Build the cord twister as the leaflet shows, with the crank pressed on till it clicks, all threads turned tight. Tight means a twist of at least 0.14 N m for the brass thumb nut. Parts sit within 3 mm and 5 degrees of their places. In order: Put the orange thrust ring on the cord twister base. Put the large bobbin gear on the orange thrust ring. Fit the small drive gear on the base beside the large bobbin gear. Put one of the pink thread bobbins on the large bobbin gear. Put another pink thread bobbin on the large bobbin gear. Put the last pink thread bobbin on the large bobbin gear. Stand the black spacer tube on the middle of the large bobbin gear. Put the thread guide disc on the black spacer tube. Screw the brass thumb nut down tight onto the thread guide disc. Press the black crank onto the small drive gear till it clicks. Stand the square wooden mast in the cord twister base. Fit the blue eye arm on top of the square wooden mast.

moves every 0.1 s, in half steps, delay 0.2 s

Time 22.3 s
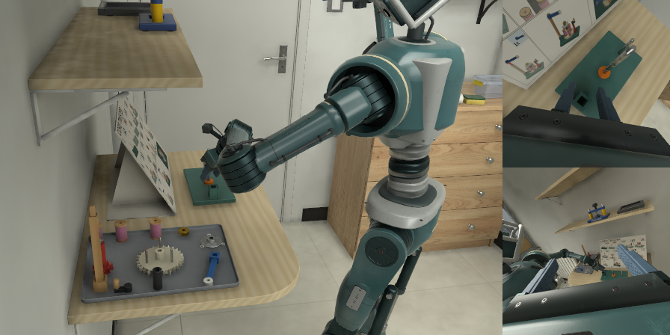C526 R570543648425507434435512575110e628611671 L475667568460583539569499573035e502612473

L472494390496468496500e523452433
L474494392498468496500
L474494392498468496500
L474494392498470496500
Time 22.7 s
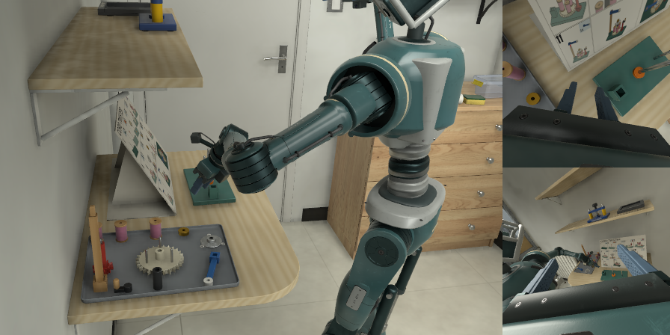C526 R570543648425507434435512575110e629611671 L469666545455585528550498587035e508602458

L472494392496470496500
L474494392496468496500
L474496392498468496500
L474496390498468496500
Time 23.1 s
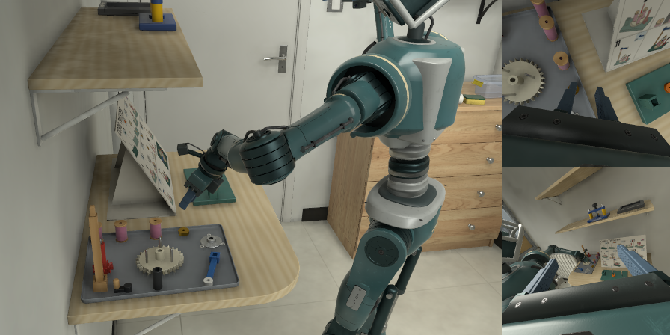C526 R570543648425507434435512575110e629611671 L464664525453586517532498595035e513594450

L476496392498470496500
L475502396496470496500
L475510406496472498500
L476524438498482498500
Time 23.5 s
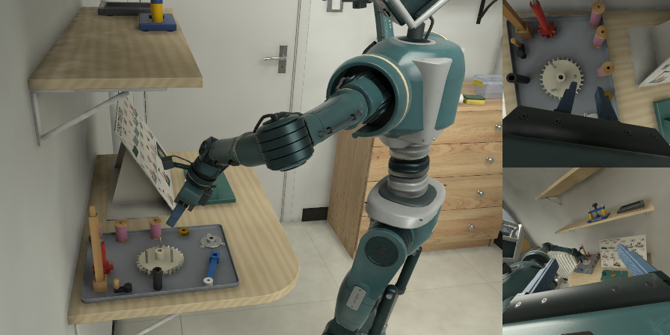C526 R570543648425507434435512575110e629611671 L458664499453588504506499600035e521581441

L484532471500492498500
L493524491
hold
hold
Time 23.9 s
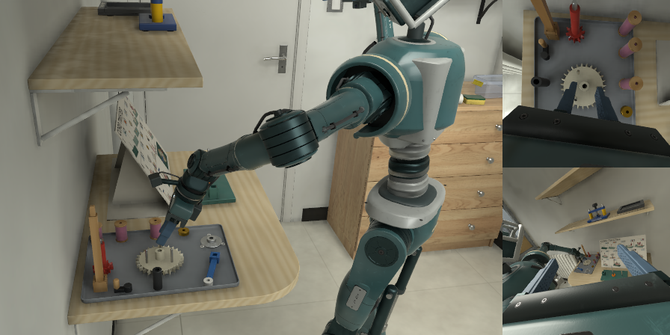C526 R570543648425507434435512575110e629611671 L455669491454589499498499600035e521581441

hold
hold
L492514501
L486530501
L484544499
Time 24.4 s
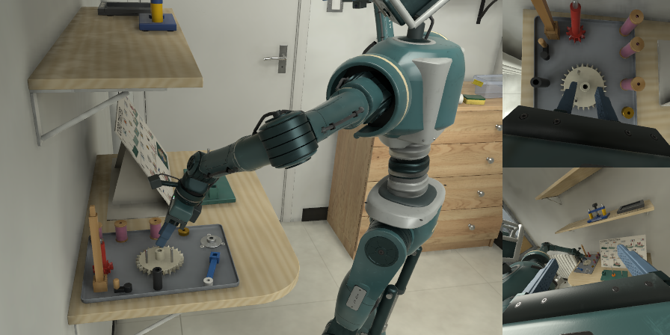C526 R570543648425507434435512575110e629611671 L455669491454589499498500600035e520582442

L488548499
L494540500
L498524500
L500510500
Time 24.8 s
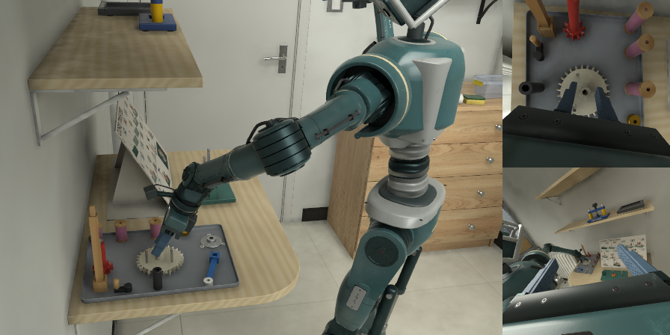C526 R570543648425507434435512575110e629611671 L452678491454589499498500600035e518588444

hold
hold
L500502500500502500465
hold
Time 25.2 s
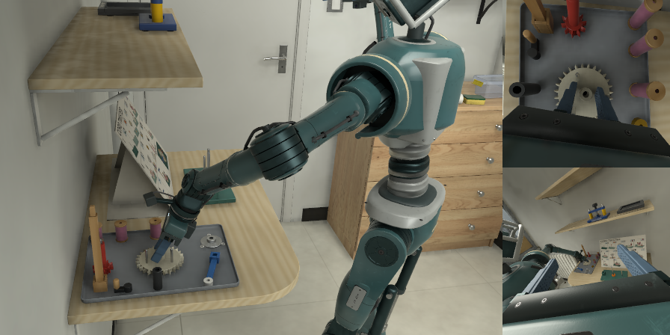C526 R570543648425507434435512575110e629611671 L452680491454589499498499600035e517589444

hold
hold
hold
hold
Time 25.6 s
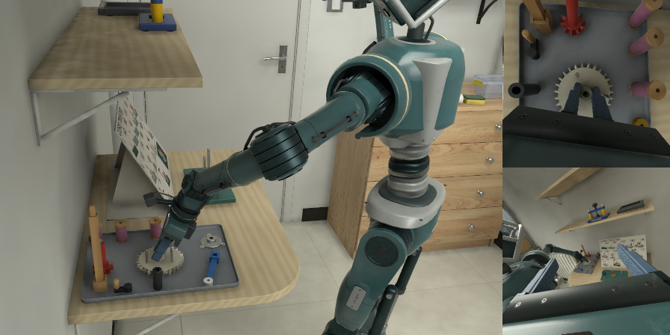C526 R570543648425507434435512575110e629611671 L452680491454589500499499600021e517589444

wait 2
L500482500
L500460504
L503434518500504502500
L507422539500510502500
L511428565500516500500
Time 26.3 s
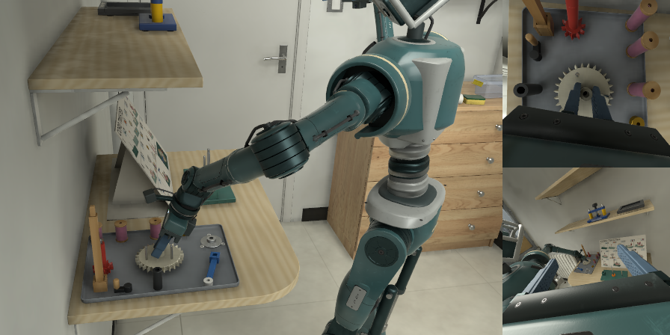C526 R570543648425507434435512575110e629611671 L452675491454589500499500600021e519586443

L516446587500522498500
L519462600500524500500
L519470604500526500500
L520472606500526500500e468532532
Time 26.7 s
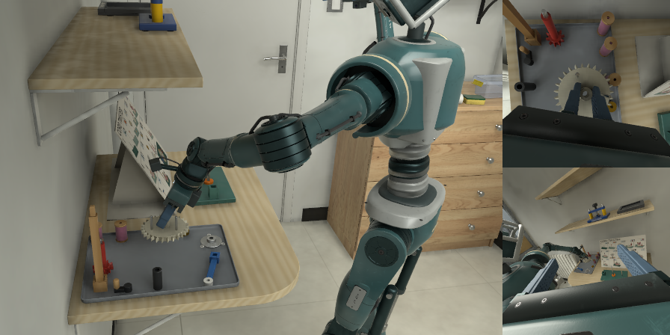C526 R570543648425507434435512575110e629611671 L454662504454589505510500600021e518585443

L521472604500526500500
L521472604502526500500
L521474604502526500500
L521472602500526500500
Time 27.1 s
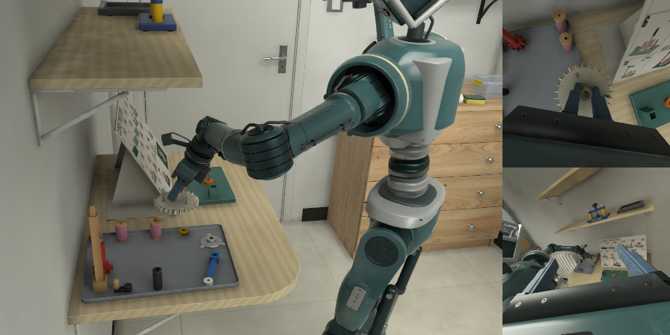C526 R570543648425507434435512575110e629611671 L458656525455589513528500596021e511592451

L521472602500526500500
L521472602500526500500
L521472604502526500500
L523470604502526500500
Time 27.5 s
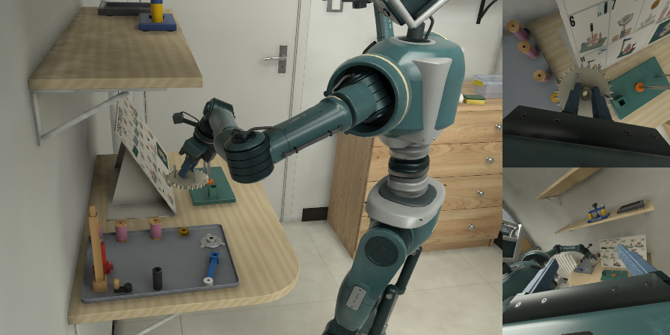C526 R570543648425507434435512575110e629611671 L463651547459589522546500589021e504600463

L523470602500526500500e468508580
L523472602500526502500
L521474602500526502500
L521480600500526500500
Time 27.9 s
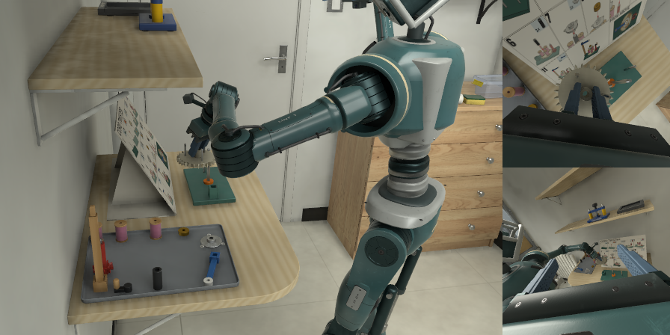C526 R570543648425507434435512575110e629611671 L468644572465589530565500576021e495604484

L521488592500524500500
L515508563502516500500
L506524530502508500500
L502522506
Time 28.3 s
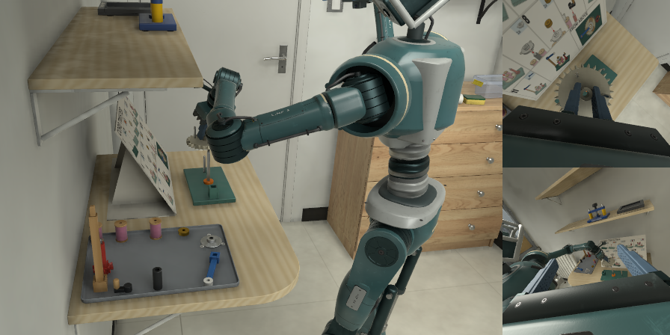C526 R570543648425507434435512575110e629611671 L472641592471589536577500564021e493606499

L500508500
hold
hold
hold
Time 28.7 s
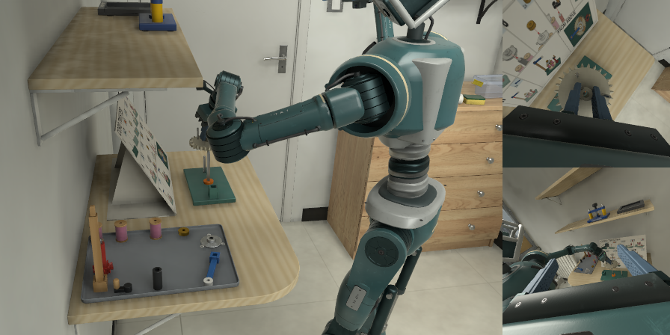C526 R570543648425507434435512575110e629611671 L472644594471588537578499562021e493607500

L502510498498502500500
L504520498
L502524500
L500524500
L500524500500500498500
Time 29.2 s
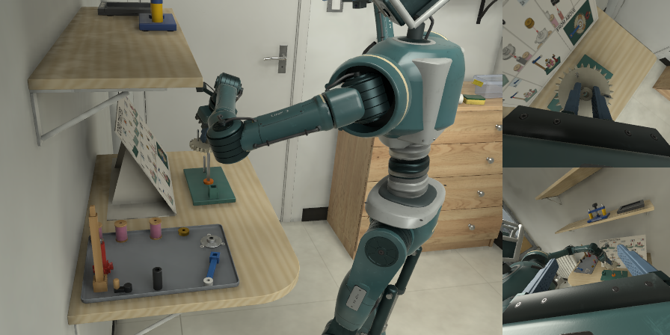C526 R570543648425507434435512575110e629611671 L473646594472589536579500561021e493608500

L502526500
L502536500
L502552500
L500566500
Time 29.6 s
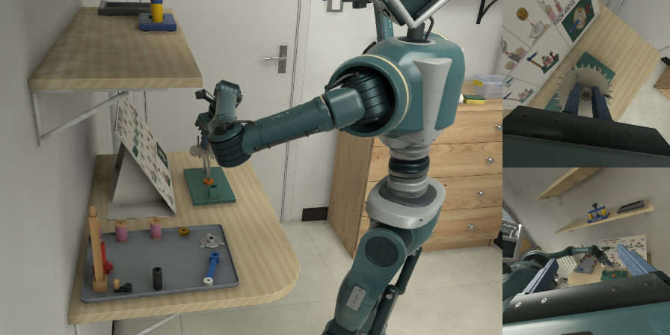C526 R570543648425507434435512575110e628611671 L473652594473589536579499561021e495611500

L500572500
L500568500
L502562500
L502546500
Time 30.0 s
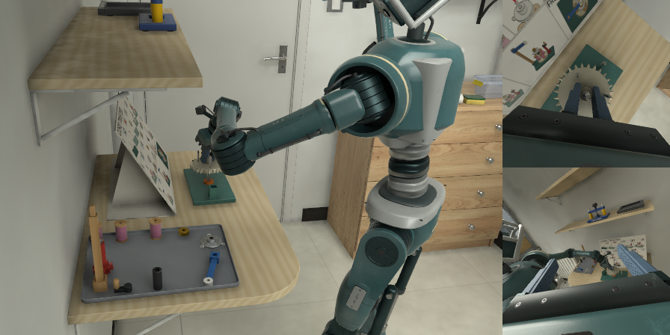C526 R570543648425507434435512575110e629611671 L473665594473589536579499562021e497615500

L502526500
hold
L500502500
hold
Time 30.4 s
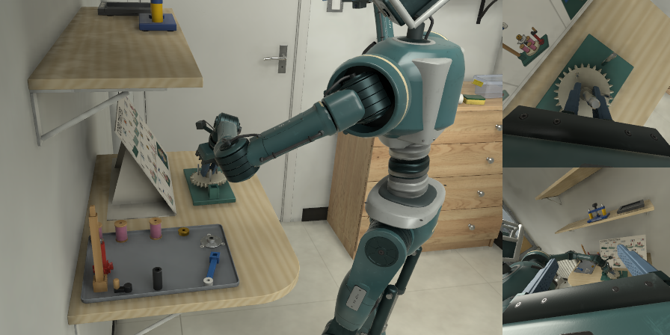C526 R570543648425507434435512575110e629611671 L473675594472589536579499562021e499619500

hold
L500502500500500500510
L500502500500500500509
hold
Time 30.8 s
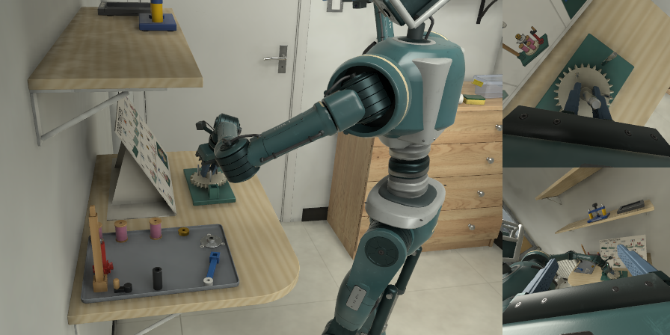C526 R570543648425507434435512575110e629611671 L473675594472589537579499562023e499619500

hold
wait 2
L504482496
L507460488
L510434477500498500500
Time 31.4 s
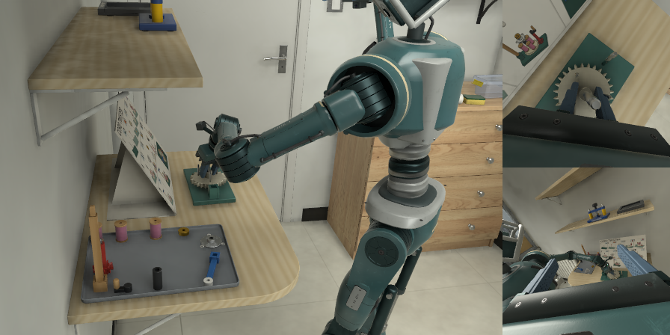C526 R570543648425507434435512575110e629611671 L473675594472589536579499562030e499619500

L511418465500496500500e487462463
L510416447500492502500e488456449
L505424430500488502500
L500440414500482502500
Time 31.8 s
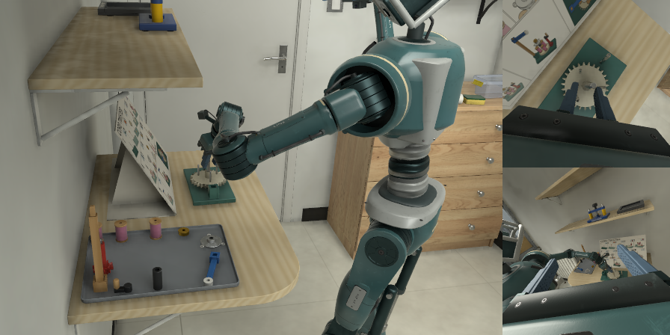C526 R570543648425507434435512575110e629611671 L475663589472589536578499563030e497614495

L493456401502478502500
L488478395502476502500
L484492393502476502500
L480502392500474504500
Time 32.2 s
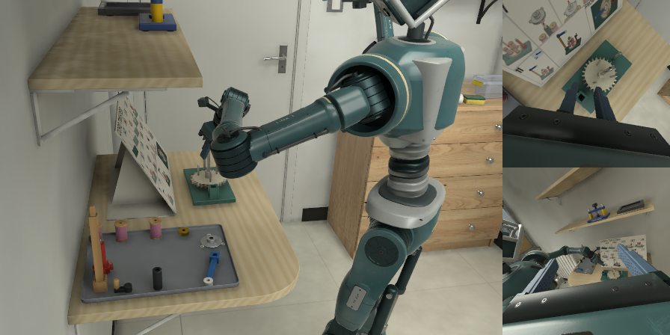C526 R570543648425507434435512575110e629611671 L475649569465588532568500573030e499605474

L476506392500474504500
L470508394502474504500
L464508393502474504500
L459506397502474504500
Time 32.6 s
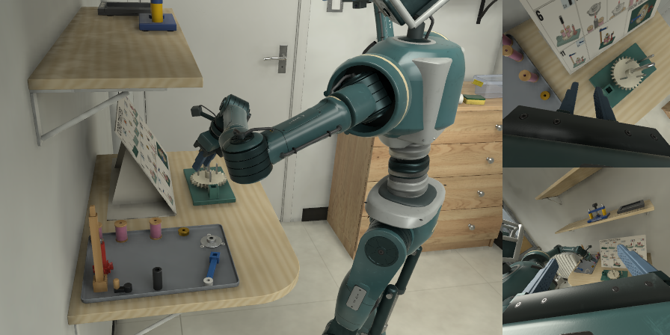C526 R570543648425507434435512575110e629611671 L471649549458587526555502583030e505599460

L453506400502474502500
L447508402502474502500
L443508404502474504500
L439508407500474504500
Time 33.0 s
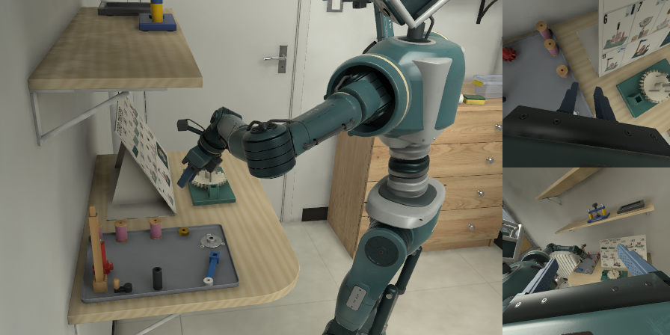C526 R570543648425507434435512575110e629611671 L463650527451585519538501592030e514589447

L434506411500476504500
L430506415502476504500
L430506415502476504500
L428506415502476504500
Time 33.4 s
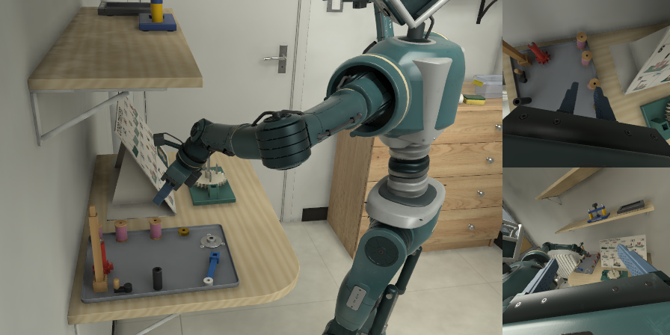C526 R570543648425507434435512575110e629611671 L448652505445583509518501598030e520582442

L428508417500476504500
L430516421500478502500
L435524431502480502500
L453530455502486502500
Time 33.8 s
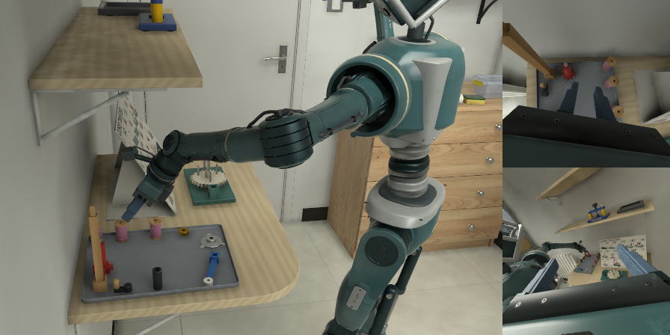C526 R570543648425507434435512575110e629611671 L432654487442582500500500600030e518584443

L473532480500494502500
L490522495
hold
L500500500
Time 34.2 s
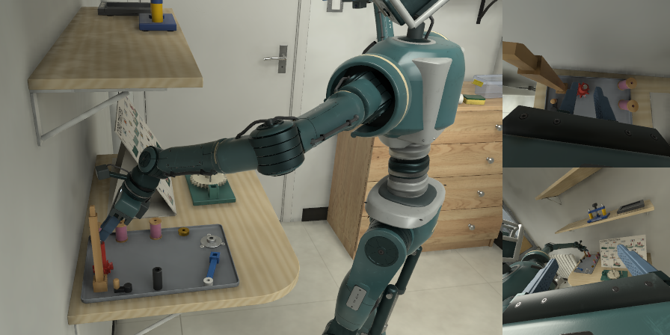C526 R570543648425507434435512575110e629611671 L424660479442581496492499600030e516588446

hold
hold
L496506500500496498500
L492514497500492494500
L488526499501488488500e476520524
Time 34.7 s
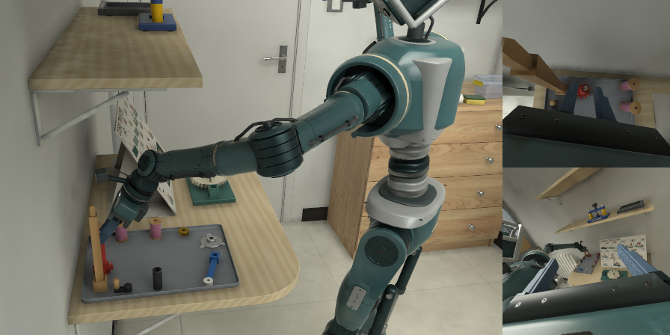C526 R570543648425507434435512575110e629611671 L423660478442581496491499600030e515589446

L486534499501486486500
L488538499501488490500
L494540498500492494500
L498530498
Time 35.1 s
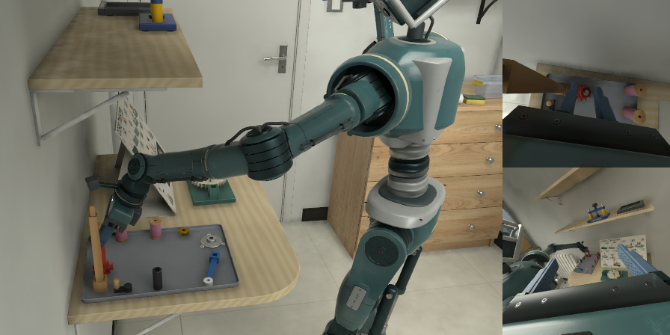C526 R570543648425507434435512575110e629611671 L421666478449586492483499599030e512592450

L500520500
hold
L500504500
hold
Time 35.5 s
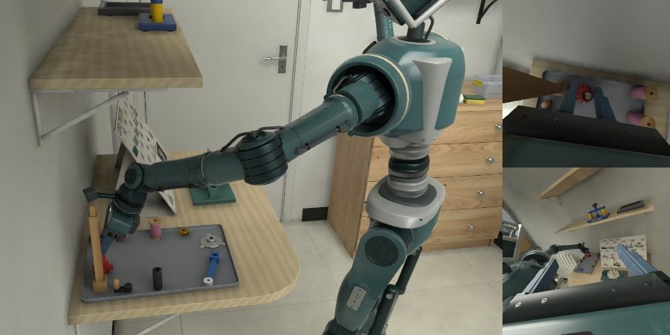C526 R570543648425507434435512575110e629611671 L420672478451586491481500598030e510596453

L500500500500500500470
hold
hold
hold
hold
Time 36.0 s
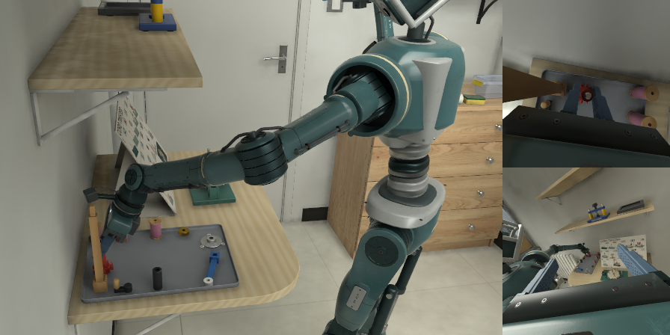C526 R570543648425507434435512575110e629611671 L420672478451586491481500598018e510596453

hold
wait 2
L512484501
L524466504
L541442511
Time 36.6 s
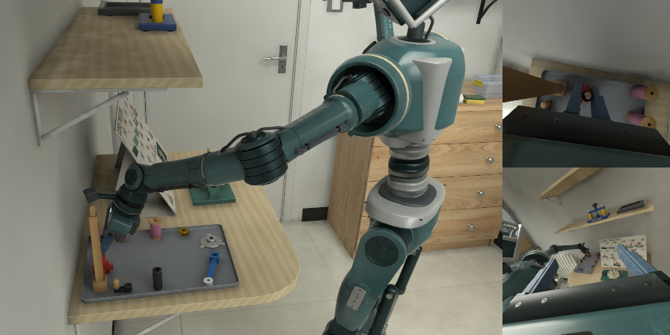C526 R570543648425507434435512575110e629611671 L421672478451586491481500598017e510596453

L555426522502502498500
L559422540502508498500
L558430558500512500500
L550446580500516500500
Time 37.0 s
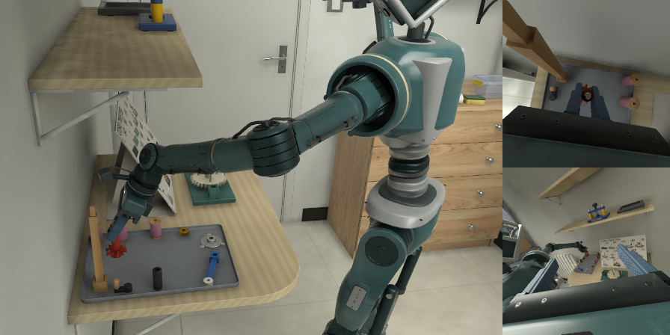C526 R570543648425507434435512575110e629611671 L430659482451587492482499598017e515589447

L541460595500522498500
L533474605500524498500
L528484610500526500500
L526488612500526500500
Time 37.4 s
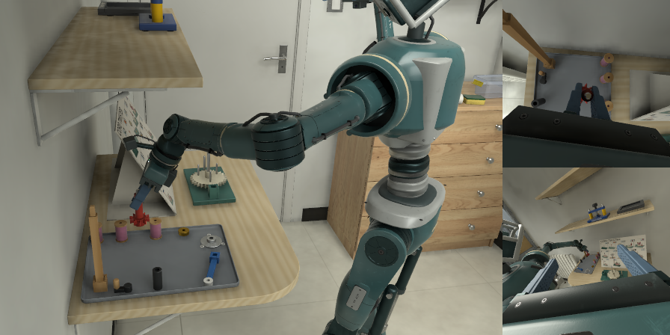C526 R570543648425507434435512575110e629611671 L441648502450587499498500600017e515586446

L526488612500526500500
L526488610502526500500
L524488610502526500500
L526490610500526500500e462528557
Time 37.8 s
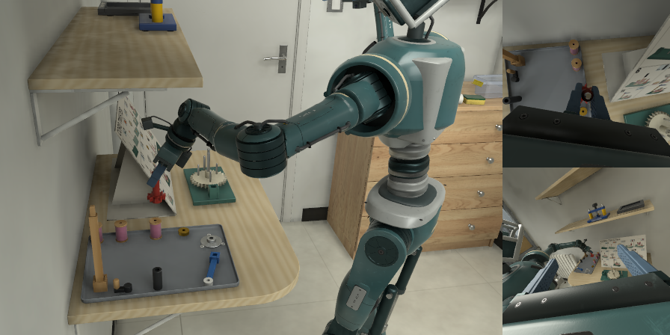C526 R570543648425507434435512575110e629611671 L446645525451587509517500599017e508594454

L526488612500526500500
L526488610502526500500
L526488608502526500500
L526488608500526500500
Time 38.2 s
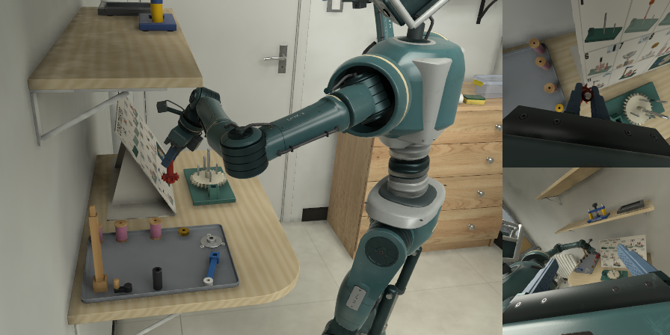C526 R570543648425507434435512575110e629611671 L452643549454587518536499593017e500600467

L528488610500526500500
L528488610500526500500
L526488608502526502500
L526488608502526500500
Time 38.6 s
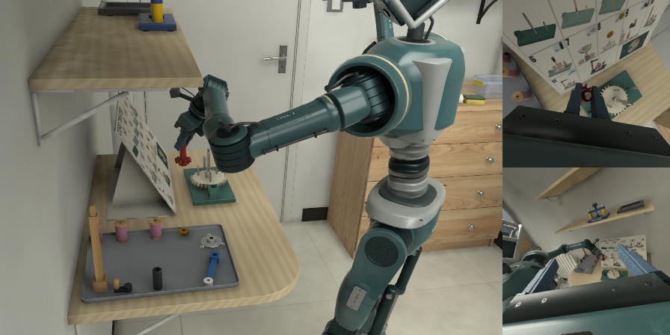C526 R570543648425507434435512575110e629611671 L458640572458587527553499585017e495604484

L528490610500526500500
L528492610500526500500
L528498606502526502500
L525524596502522500500
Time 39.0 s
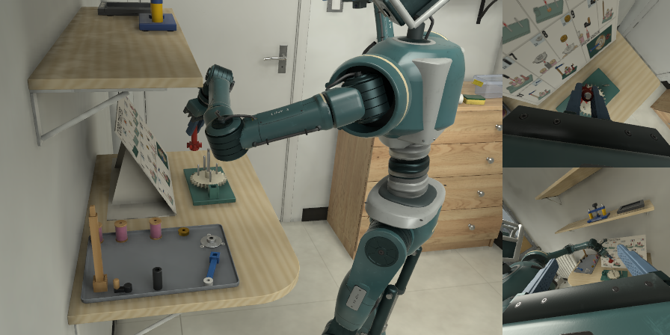C526 R570543648425507434435512575110e629611671 L463638595464587534568499573017e492605503

L520550578500518500500
L513558545500512500500
L505548516
L500528500
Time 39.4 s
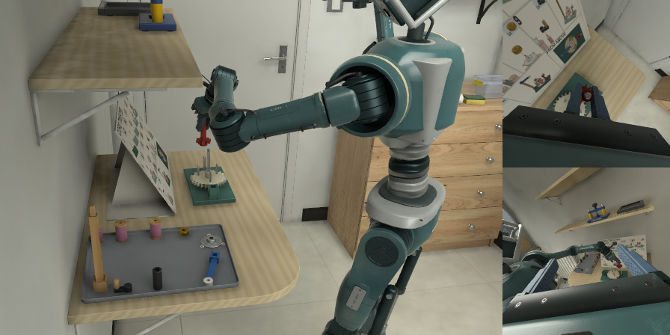C526 R570543648425507434435512575110e629611671 L468646612469587539577499563017e494608516

hold
hold
L500500500
hold
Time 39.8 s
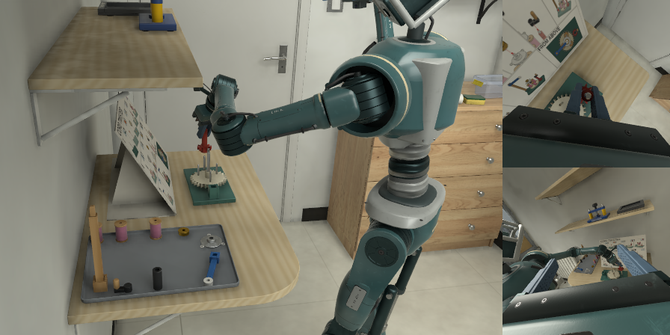C526 R570543648425507434435512575110e629611671 L468650612469586540578499563017e495610516

hold
L500510500
L500518500
L502524500498500502500
L502526502
L502536502500500500500
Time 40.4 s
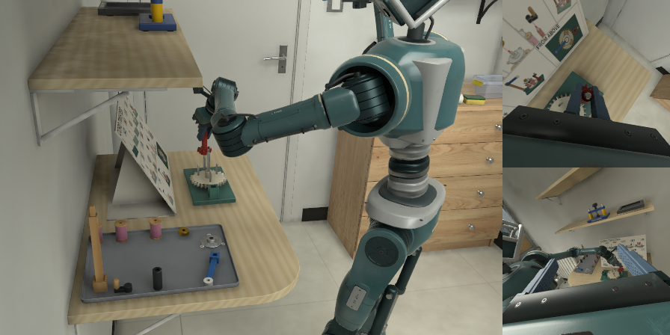C526 R570543648425507434435512575110e629611671 L468653612469587539577500563017e496611516

L500546500
L500556500
L500558500
L500544500
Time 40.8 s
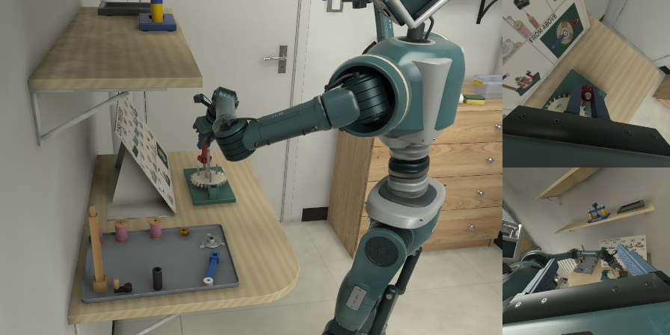C526 R570543648425507434435512575110e629611671 L468661612468587539577500563017e497613517

L500526500
L500510500
hold
hold
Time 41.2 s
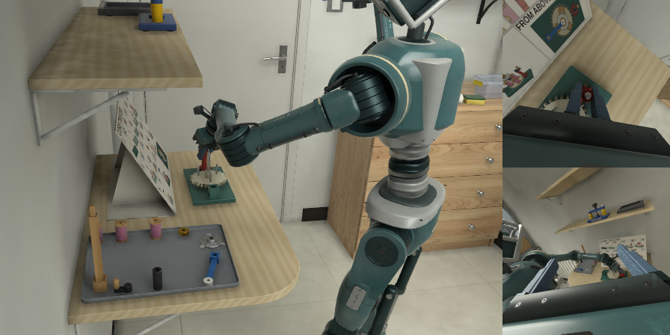C526 R570543648425507434435512575110e629611671 L468669612468586539577500563017e499617517

L500502500500500500510
L500502500500500500509
hold
hold
hold
